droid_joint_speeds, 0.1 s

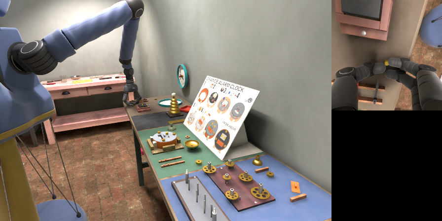R joints -53 139 22 113 -43 10 20, 683 -403 809, 0 0 -100, -64 76 0, 1, tips 0 -14 158, 15 12 161, -15 7 158. Torso joints 629. Base. Camera -760 -1134 1281, 90 29 -32, 29 -96 -6

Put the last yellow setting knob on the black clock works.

[0.16, -0.03, -0.02, 0.08, -0.07, 0.07, 0.01, 1.00, 0.000, 0.000, 0.000, 0.000, 0.000, 0.000, 0.000, 0.000, 0.000, 0.001, 0.000, 0.000, 0.00]
